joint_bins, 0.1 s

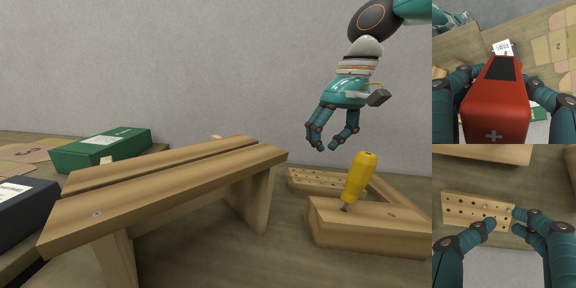R joints 94 64 -89 84 101 -72 -54, 542 -262 932, 5 7 -100, -4 100 6, 19, tips 0 -18 145, 12 18 147, -12 17 147. L joints 112 100 -75 92 -66 114 79, 367 447 1200, -4 -4 -100, 55 84 -5, 34, tips 0 24 143, 12 -28 146, -12 -28 146. Torso joints 478. Base. Head 0 22. Camera 201 0 1069, 93 0 -38, 0 -100 0

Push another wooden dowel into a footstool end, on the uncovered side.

123 121 126 114 126 128 132 38 128 128 128 128 128 128 128 128 128 128 128 128 128 128 128 128 40 128 128 128 128 128 128 128 128 128 128 128 128 128 128 128
